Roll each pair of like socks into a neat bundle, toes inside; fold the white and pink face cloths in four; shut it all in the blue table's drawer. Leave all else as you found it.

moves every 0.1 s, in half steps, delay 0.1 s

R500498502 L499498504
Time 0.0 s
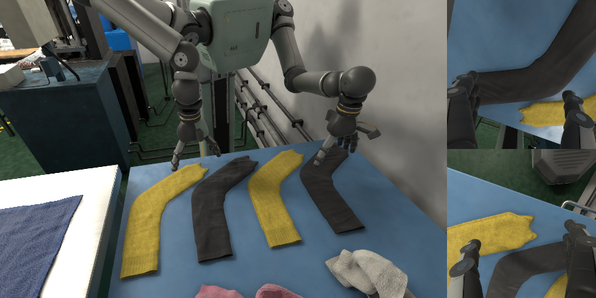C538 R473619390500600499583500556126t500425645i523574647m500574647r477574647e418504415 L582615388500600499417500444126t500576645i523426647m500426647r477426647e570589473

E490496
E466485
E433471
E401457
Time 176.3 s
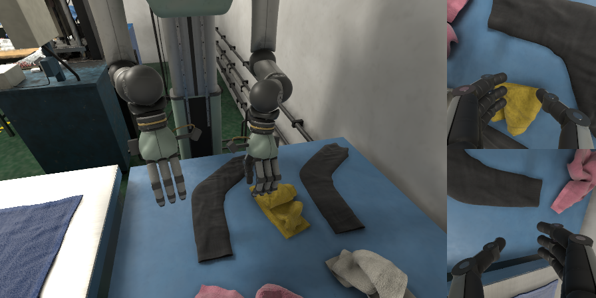C538 R465598337514593465534462414050t500465645i523532646m500533647r477533646e415568434 L517614355493594467459528587045t500532645i523469647m500469647r477469647e531568462

hold
hold
L510504510496502497500
L517508518495506495500
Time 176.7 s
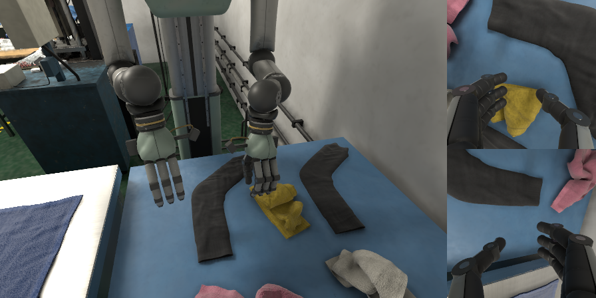C538 R466598337514593465534462414050t500465645i523532646m500533647r477533646e415568434 L517614355493594466459528587045t500532645i523469647m500469647r477469647e533568463

L520512523493506492500
L520512521493506492500
L522512521493506492500
L522510521493506494500
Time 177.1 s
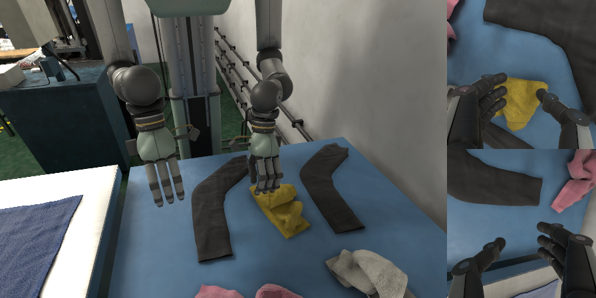C538 R466598337514593465534462414050t500465645i523532646m500533647r477533646e415568434 L522617359496593462465534587045t500532645i523469647m500469647r477469647e543567469

L520512521495506495500
L520512521495506493500
L520512521493506492500
L523512519493506492500
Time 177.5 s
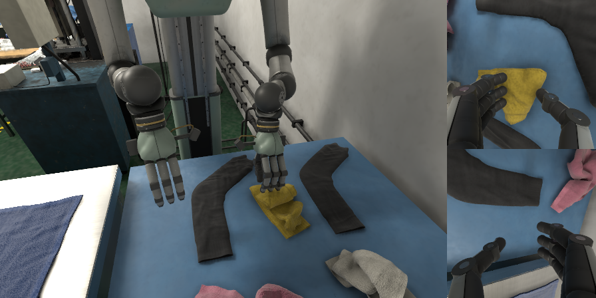C538 R466598337514593465534462414050t500465645i523532646m500533647r477533646e415568434 L527619363499591459471539587045t500532645i523469647m500469647r477469647e554565474

L518514514495506495500
L511520506496504497500
L506524499
L504524493
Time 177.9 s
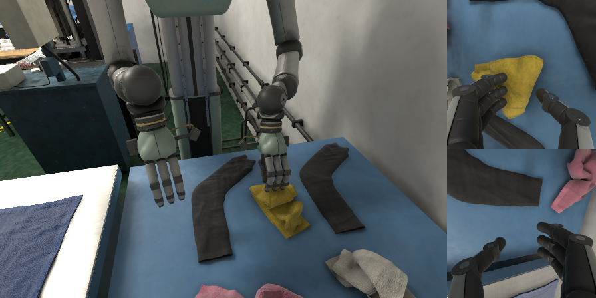C538 R466598337514593465534462414050t500465645i523532646m500533647r477533646e415568434 L530624365501590456475543587045t500532645i523469647m500469647r477469647e560563475

L501516494
Lt500501500
hold
hold
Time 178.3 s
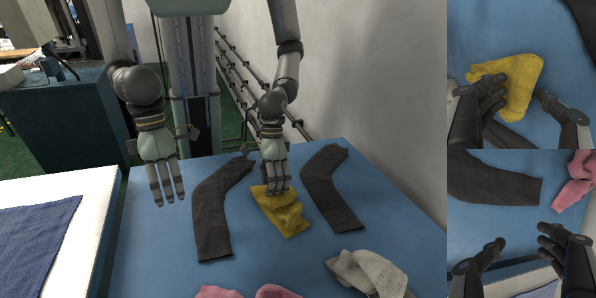C538 R466598337514593465534462414050t500465645i523532646m500533647r477533646e415568434 L531626364501590456475543587044t500531645i523469647m500469647r477469647e560563474

L500504500498500500500t500500501i500502500m500503500r500502500
L500504498496500499500t500496501i500506500m500506500r500505500
L501504496494500499500t500492501i500509500m500510500r500509500
L501504496494500499500t500490501i500511500m500511500r500511500
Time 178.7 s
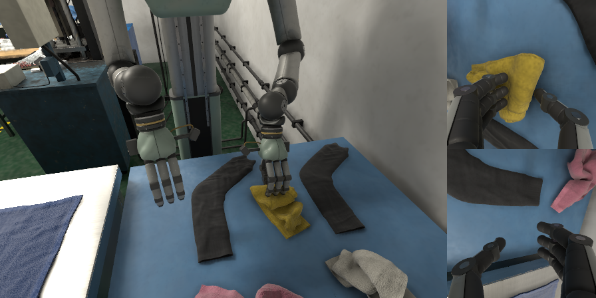C538 R466598337514593465534462414050t500465645i523532646m500533647r477533646e415568434 L531626363501589454475545586035t500527645i523474647m500474647r477473647e561562474

L503504496494500501500t500489500i500512500m500512499r500512500
L503504496492500500500t500495500i500506500m500507500r500511500
L500504498490500500500t500494500i500506500m500507500r500506500
L498502498490500500500t500499499i500501499m500502499r500502499
